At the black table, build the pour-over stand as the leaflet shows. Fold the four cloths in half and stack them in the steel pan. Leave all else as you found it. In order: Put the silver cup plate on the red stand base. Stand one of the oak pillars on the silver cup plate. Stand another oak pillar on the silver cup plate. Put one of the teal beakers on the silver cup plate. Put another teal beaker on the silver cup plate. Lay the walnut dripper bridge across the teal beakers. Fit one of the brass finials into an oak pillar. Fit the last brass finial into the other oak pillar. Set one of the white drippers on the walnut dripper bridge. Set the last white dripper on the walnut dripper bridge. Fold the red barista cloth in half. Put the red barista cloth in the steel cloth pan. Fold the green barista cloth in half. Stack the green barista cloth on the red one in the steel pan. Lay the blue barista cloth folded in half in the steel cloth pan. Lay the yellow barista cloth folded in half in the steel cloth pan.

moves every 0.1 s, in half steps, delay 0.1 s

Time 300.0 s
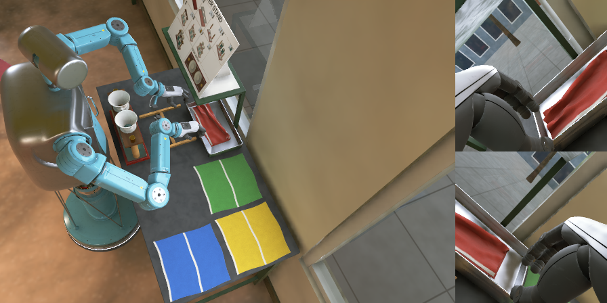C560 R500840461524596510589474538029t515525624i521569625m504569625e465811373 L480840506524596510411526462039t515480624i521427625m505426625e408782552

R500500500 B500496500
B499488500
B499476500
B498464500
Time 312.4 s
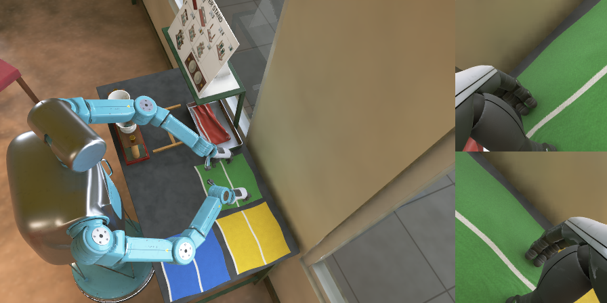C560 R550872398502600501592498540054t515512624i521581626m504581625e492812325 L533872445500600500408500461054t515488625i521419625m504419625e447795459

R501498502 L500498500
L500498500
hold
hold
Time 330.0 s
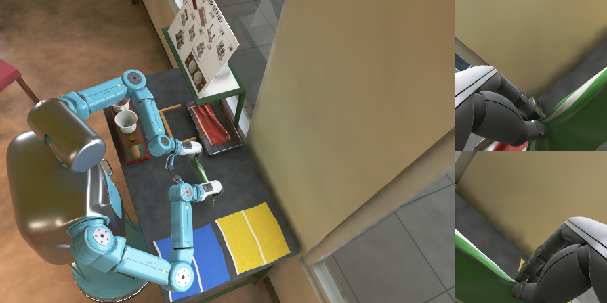C560 R524836390523597510589475538000t515528624i520540622m505540622e491811303 L504837431524597510411526462000t516462625i522450626m504454625e435783481

hold
hold
hold
hold
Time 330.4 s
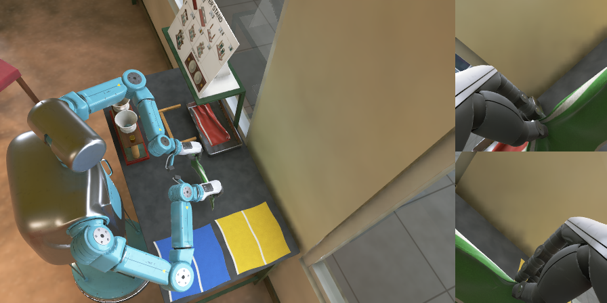C560 R524836390523597510589475538000t515528624i520540622m505540622e491810303 L504837431524597510411526462000t516462625i522450626m504454625e435783481

B500501500
B500507500
B501518500
B501530500
B501541500
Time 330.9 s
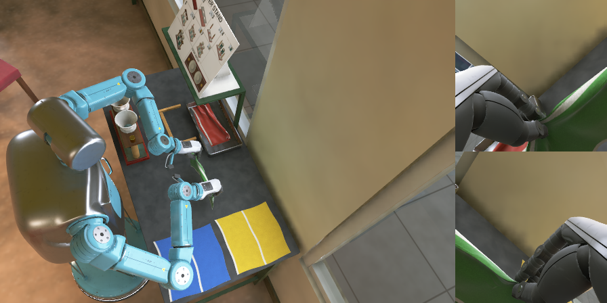C560 R523836392523597510589475538000t515528624i520540622m505540622e490810306 L503837434523597510411526462000t516462625i522450626m504454625e434783484

B501549500
B502556500
B502561500
B502564500
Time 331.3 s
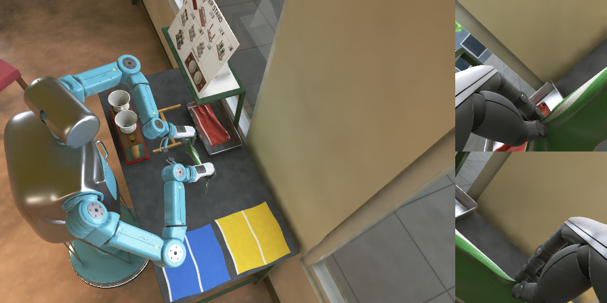C560 R515836412523597510589475538000t515528624i520540622m505540622e483811326 L495837453524597510411526462000t516462625i522450626m504454625e427783503

B502566500
B502565500
B502562500
B502556500
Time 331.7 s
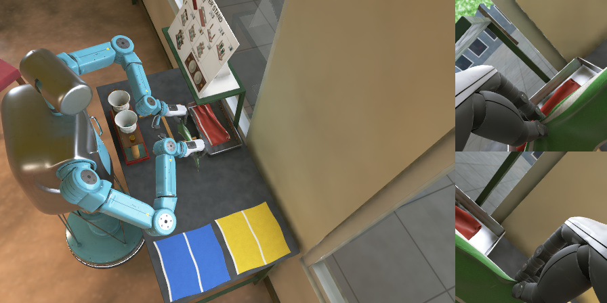C560 R505836439523597510589475538000t515528624i520540622m505540622e472811352 L485837480524597510411526462000t516462625i522450626m504454625e416783530

B502550500
B502542500
B501532500
B500521500
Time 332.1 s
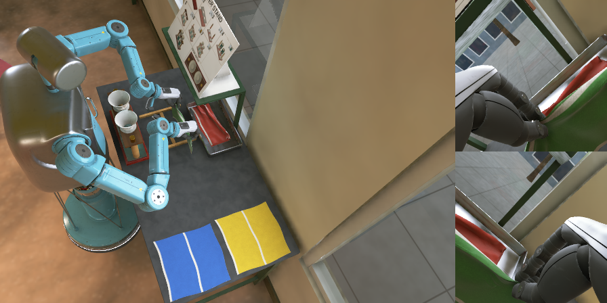C560 R497836460523597510589475538000t515528624i520540622m505540622e464811373 L477837502524597510411526462000t516462625i522450626m504454625e408783551

B500510500
hold
hold
hold
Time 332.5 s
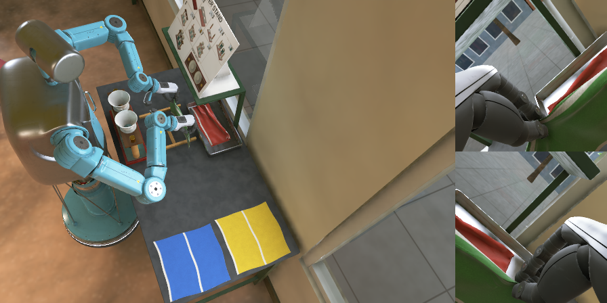C560 R495836466523597510589475538000t515528624i520540622m505540622e462810379 L474837507524597510411526462000t516462625i522450626m504454625e406783556

hold
hold
hold
hold
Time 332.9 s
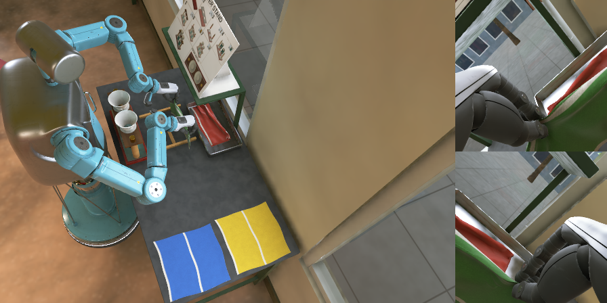C560 R495836465523597510589475538000t515528624i520540622m505540622e462810379 L475837507524597510411526462000t516462625i522450626m504454625e406783556

hold
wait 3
R507502502501500497500 L505502503501500497500
R513506502502500493500 L512506505503500495500
R520510504503500491500 L518510505503500491500
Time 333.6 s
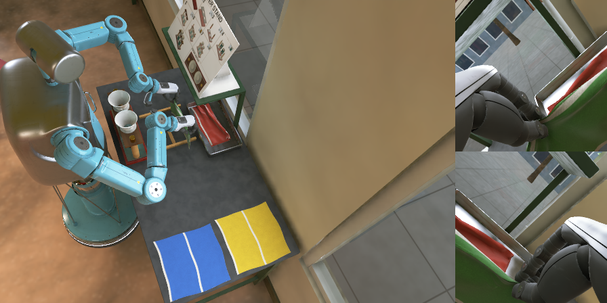C560 R495836466524597510589474538000t515528624i520540622m505540622e462811379 L475837507524596510411526462000t516462625i522450626m504454625e406783556

R523514505505500490500 L523512505505500488500
R527514506506500487500 L528514508506500487500
R530514507506500486500 L530514509506500486500
R532514507506500486500 L530514509506500486500
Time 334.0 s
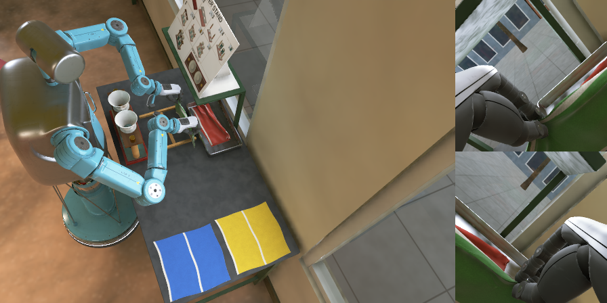C560 R500838467531594513587466537000t515528624i520540622m505540622e461812378 L480839508531594513413534463000t516462625i522450626m504454625e407785555

R530516507506500486500 L528514510506500486500
R530516507506500487500 L528516510506500487500e507508489
R530516509505500490500 L528516510505500490500
R530518509 L531516511
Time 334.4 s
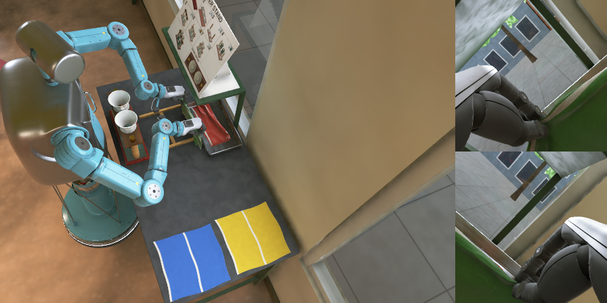C560 R507841468540590517583456535000t514528624i520540622m505540622e459814378 L486842510540590517417544465000t516462625i522450626m504454625e408788552

R529518512501500497500 L529518512501500497500
R530518514 L530518514
R529518512e506496517 L528518514
R529518512e507496517 L527518512
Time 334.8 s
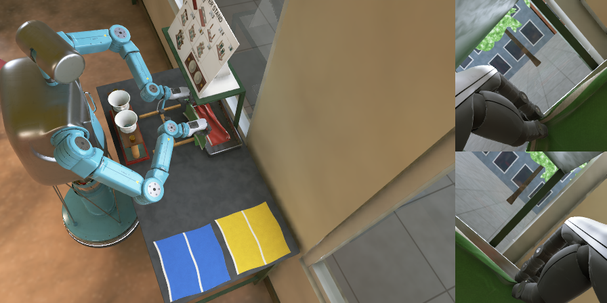C560 R514846471543589518582454535000t514528624i520540622m505540621e460814382 L494846513543588519419547465000t516462625i522450626m504454625e410791549

R529518512e506498519 L529518512
R529518512e504500520 L529518512498500501500
R529516512 L530516514
R527518512 L527518512
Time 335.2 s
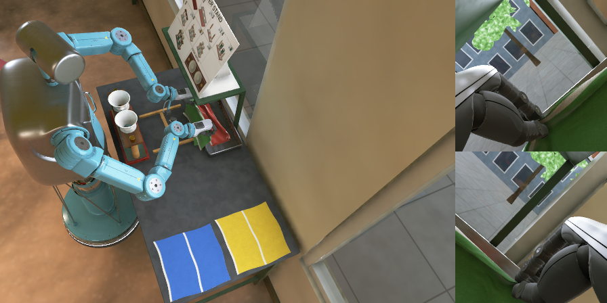C560 R519849473543589518582454535000t514528624i520540622m505540621e461814384 L499849515542589518418546465000t516462625i522450626m504454625e411792548

R529518512 L527520512
R530518514 L528518514
R529518512 L530518514e513500481
R529518512501500502500 L530518514e513500481
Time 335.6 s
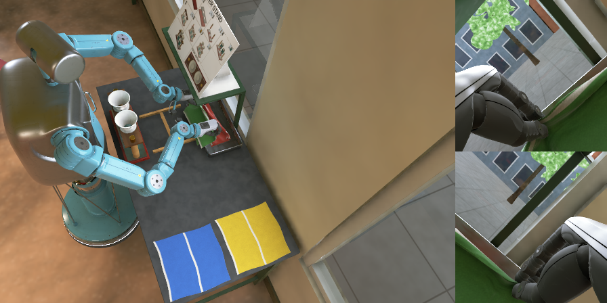C560 R526853476543589518582454535000t514528624i520540622m505540621e461814389 L505853518542589518418546465000t516462625i522450626m504454625e412794544

R529518512 L529516512
R530516514 L527518512499500503500
R529516512498500501500 L530514514
R529514512 L531514513
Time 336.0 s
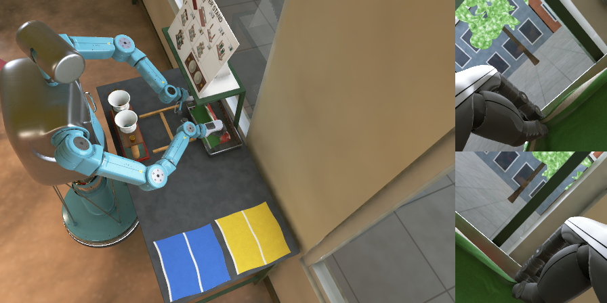C560 R532857478542589518582455535000t514528624i520540622m505540621e461814395 L511857521542589518418545465000t516462625i522450626m504454625e415795540

R531514513 L531516511
R531516513501500502500 L529516512501500502500
R527518512499500503500 L528518514
R527520512 L527520512499500503500
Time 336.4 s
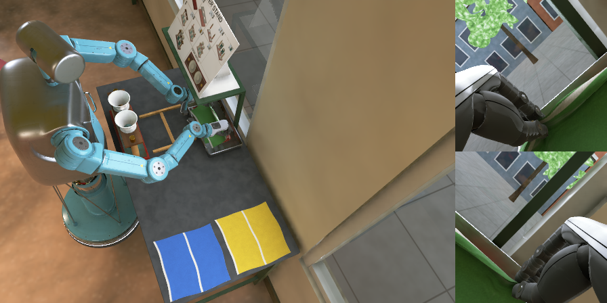C560 R539861481540590518583456535000t514528624i520540622m505540621e462811404 L518861523540590518417544465000t516462625i522450626m504454625e418797532

R525524511 L525524511
R521524508501500502500 L521522508
R516520505 L517520507
R512516505498500501500 L512514505500500500500
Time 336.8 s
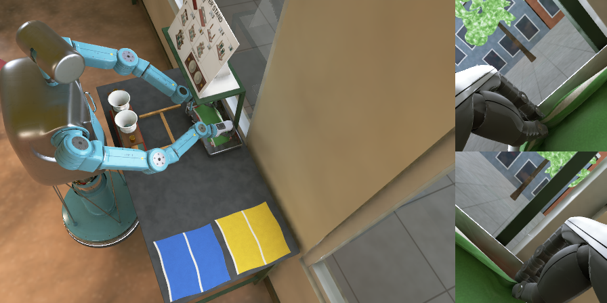C560 R544865483539590517583457535000t514528624i520540622m505540621e461810413 L523865526539590517417543465000t516462625i522450626m504454625e420800522

R508512504498500501500 L508512504
hold
hold
hold
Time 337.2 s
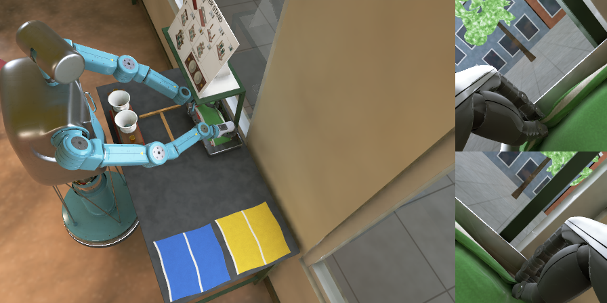C560 R545867484539591517583458536000t514528624i520540622m505540622e460809416 L524868526539590517417543465000t516462625i522450626m504454625e421801517

R496494499 L496494499
R491486497501500497500 L489486497501500497500
R484478495503500495500 L484478495
R480474492502500493500e506508454 L481474493501500496500
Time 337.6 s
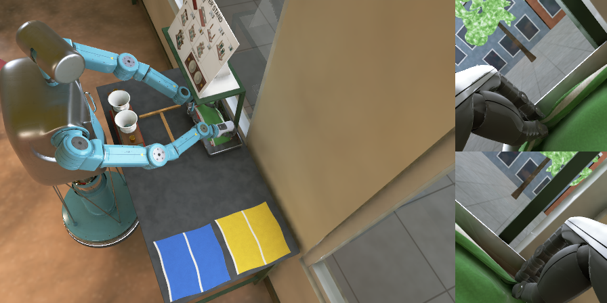C560 R544866484539590517583457535000t514528624i520540622m505540621e461810414 L523866526540590517417543465000t516462625i522450626m504454625e420801522

R478470490502500493500 L479470492502500493500
R476468491503500495500 L476470491502500493500
R474470492503500495500 L474468492503500495500
R474470490503500495500 L474470492503500495500
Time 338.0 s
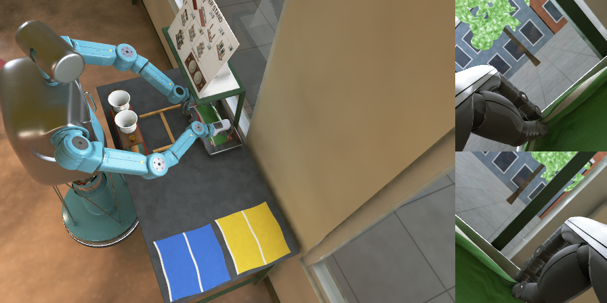C560 R540860482544588518581453535000t514528624i520540622m505540621e462811404 L519860524544588518419547465000t516462625i522450626m504454625e417798532

R471472488503500495500 L471472488503500495500
R470474486 L469476487
R469478487501500497500 L469478487501500497500
R469480487501500497500 L469480487501500497500
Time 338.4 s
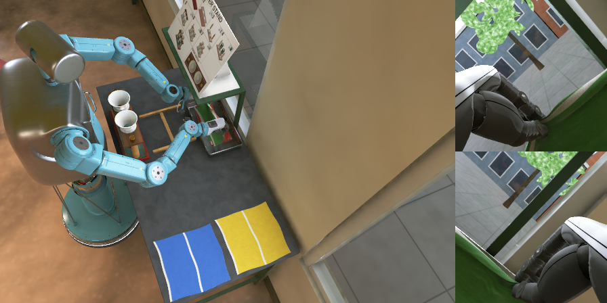C560 R534854480546586520580450534000t514528624i520540622m505540621e461813396 L513854522546586520421550466000t516462625i522450626m504454625e414796540

R466482486501500497500 L468480485501500497500
R466480486e501500470 L466480486
R466480486499500498500 L466480486
R468480485 L466482486
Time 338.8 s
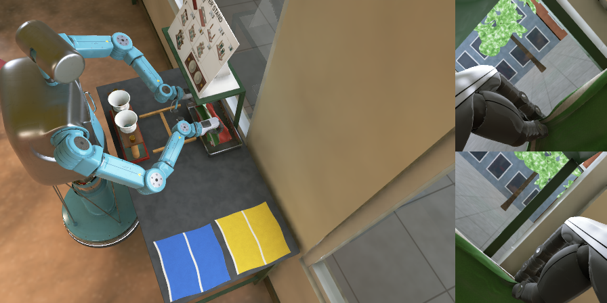C560 R527849477548585521579448533000t514528624i520540622m505540621e460815390 L506850519548585521422552466000t516462625i522450626m504454625e411795545

R466484486 L466484486
R465484484499500503500 L465484484
R463486484499500504500 L465486484499500503500
R465488484497500505500 L465486484497500505500
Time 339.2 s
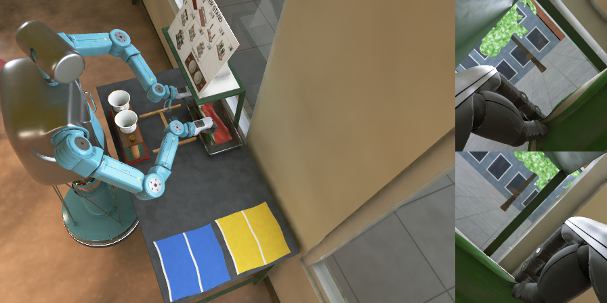C560 R518845474547586520579448534000t514528624i520540622m505540621e459815383 L498846516548585520421552466000t516462625i522450626m504454625e408794549

R466488486497500505500 L463488484498500507500e494488513
R466486486497500505500 L464486486498500507500
R464486486498500507500 L466486486498500507500
R465488484497500509500e504492486 L466486486496500508500
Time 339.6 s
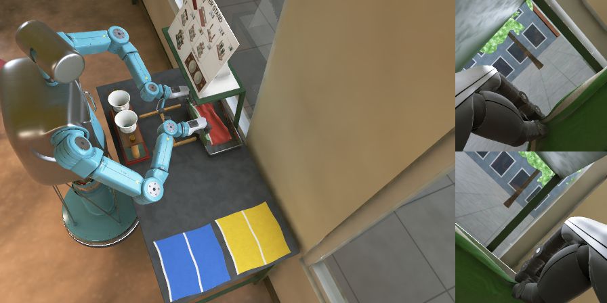C560 R512843471545587519580451534000t514528624i520540622m505540621e459815380 L491843513544588519419548466000t516462625i522450626m504454625e407793551

R468486485494500513500 L466484486495500512500
R468484485492500515500 L468482485494500514500
R466482486493500517500 L468482485493500517500
R469484487493500517500 L469484487493500517500e501480510
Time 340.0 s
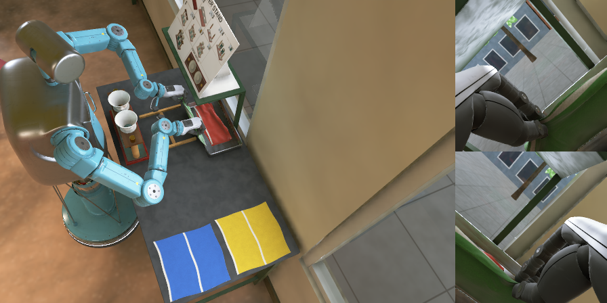C560 R504840468537591516584460536000t514528624i520540622m505540621e460813378 L484840510538591516416541464000t516462625i522450626m504454625e406791553

R473486488492500515500 L471484488492500515500
R478488490494502513500 L475486489494500514500
R483490493497502509500 L482490491495500512500
R486494496498500507500 L488494495498500507500
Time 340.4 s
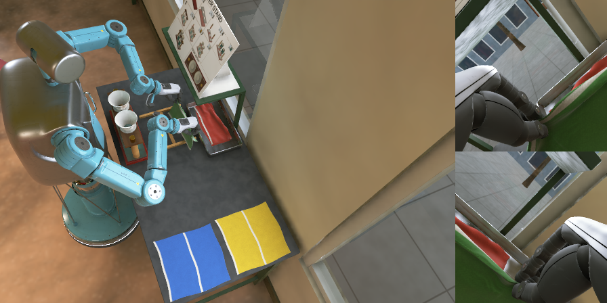C560 R498837465527596511588471537000t514528624i520541622m505540622e461812377 L477837507527596511412529463000t516462625i522450626m504454625e406788555

R492498496 L493496498499500503500
R497498499
R500498500498500501500
hold
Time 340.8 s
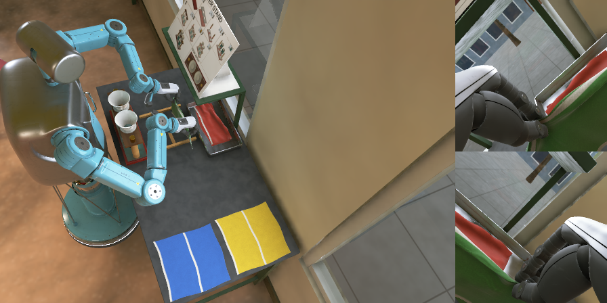C560 R496836464524596510589474538000t514528624i520541622m505540622e461811378 L475836506524596510411526462000t516462625i522450626m504454625e406787555

hold
R500502500
B500498500
B498492500
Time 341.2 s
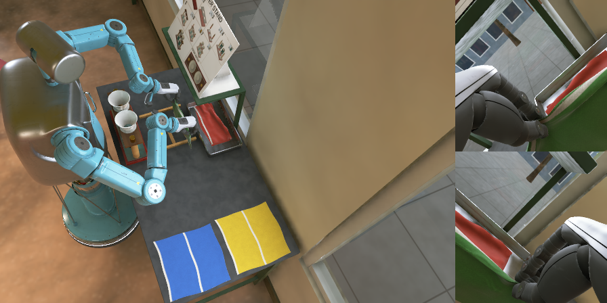C560 R496836464524597510589474538000t514528624i520541622m505540622e462811378 L476836506524596510411526462000t516462625i522450626m504454625e406787555

B496483500
B494472500
B491461499
B489452499
